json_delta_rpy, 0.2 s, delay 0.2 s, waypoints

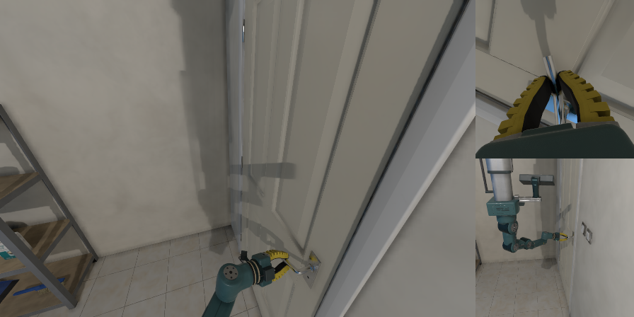R 493 380 982, 95 16 -26, 11 60 79, 12. Base. Camera 225 88 1574, 25 86 -45, 96 -28 0

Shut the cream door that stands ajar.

{"arm": {"position": {"x": 2.7, "y": 4.4, "z": 10.1}, "rotation": {"roll": 12.0, "pitch": 0.5, "yaw": -0.1}, "grip": 0.05}, "base": {"forward": 0.1, "left": -0.1, "turn_left": 0.0}}
